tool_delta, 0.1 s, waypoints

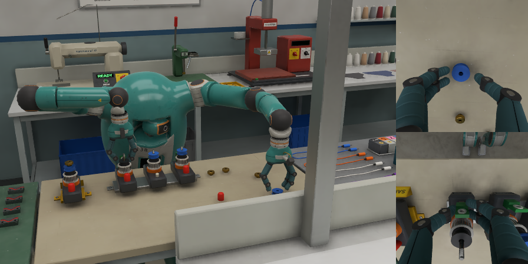R -281 604 1447, 0 100 0, 94 0 34, 15, tips 0 -17 145, 12 15 146, -12 15 147. L 262 655 1326, 0 100 0, -96 0 -29, 45, tips 0 32 146, 12 -31 146, -12 -31 146. Base. Camera 688, 0 33 95, 100 1 0

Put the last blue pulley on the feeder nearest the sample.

R501500504500500500486t500515494i500488495m500487495 L500500511501501500499t500497500i500502500m500502500 B500501500
